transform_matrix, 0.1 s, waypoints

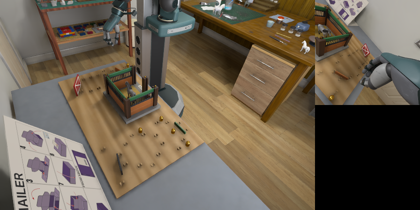R 153 -428 179, 0 7 -100, 17 -98 -7, 14, tips 15 32 125, 24 61 126, 7 61 125. Base. Camera 1055 -785 653, -56 43 -70, 56 83 6
matrix: 0.986 0.167 -0.003 0.153 0.167 -0.984 0.066 -0.428 0.008 -0.066 -0.998 0.179; gripper: 0.014; thumb: 0.015 0.032 0.125; index: 0.024 0.061 0.126; middle: 0.007 0.061 0.125
base: 0.000 0.000 0.000

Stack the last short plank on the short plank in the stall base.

matrix: 0.965 0.262 -0.031 0.195 0.264 -0.958 0.112 -0.433 -0.001 -0.116 -0.993 0.108; gripper: 0.015; index: 0.024 0.062 0.126
base: -0.001 0.000 0.000
